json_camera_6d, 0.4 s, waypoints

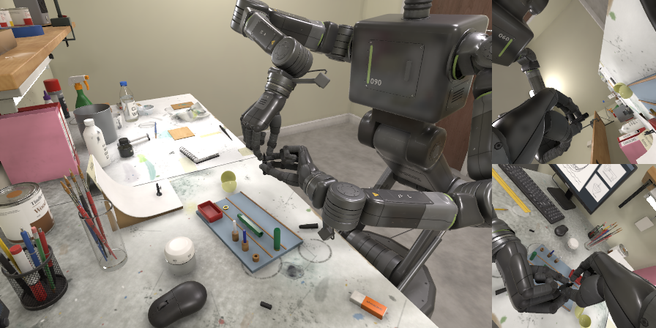R 44 -26 714, 6 85 53, -77 38 -52, 5, tips 15 33 125, 16 61 125, 6 44 74, -10 41 66, -22 39 60. L 51 1 728, -90 -19 38, -42 51 -75, 6, tips 15 -35 124, 24 -56 125, 6 -56 125, -11 -43 56, -22 -42 51. Base. Camera 511, -4 -88 -48
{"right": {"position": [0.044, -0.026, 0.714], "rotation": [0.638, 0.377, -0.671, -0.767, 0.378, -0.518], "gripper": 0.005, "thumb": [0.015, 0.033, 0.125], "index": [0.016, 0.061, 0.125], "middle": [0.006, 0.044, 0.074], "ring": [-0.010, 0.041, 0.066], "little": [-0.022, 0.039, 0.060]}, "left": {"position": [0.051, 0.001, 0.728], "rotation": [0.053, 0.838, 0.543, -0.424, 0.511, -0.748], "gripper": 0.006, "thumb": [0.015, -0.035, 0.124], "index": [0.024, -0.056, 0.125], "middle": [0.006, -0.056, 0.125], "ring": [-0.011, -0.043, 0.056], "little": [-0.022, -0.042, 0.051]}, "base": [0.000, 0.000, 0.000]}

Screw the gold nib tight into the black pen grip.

{"right": {"position": [0.042, -0.026, 0.714], "rotation": [0.992, 0.008, -0.129, -0.113, 0.530, -0.841], "gripper": 0.005, "thumb": [0.015, 0.033, 0.124], "index": [0.015, 0.062, 0.125], "middle": [0.006, 0.044, 0.073], "ring": [-0.010, 0.041, 0.065], "little": [-0.021, 0.039, 0.060]}, "left": {"position": [0.051, 0.000, 0.728], "rotation": [0.053, 0.838, 0.543, -0.424, 0.511, -0.748], "gripper": 0.000, "thumb": [0.017, -0.050, 0.119], "index": [0.022, -0.049, 0.122], "middle": [0.006, -0.051, 0.122], "ring": [-0.011, -0.043, 0.056], "little": [-0.022, -0.042, 0.051]}, "base": [0.000, 0.000, 0.000]}
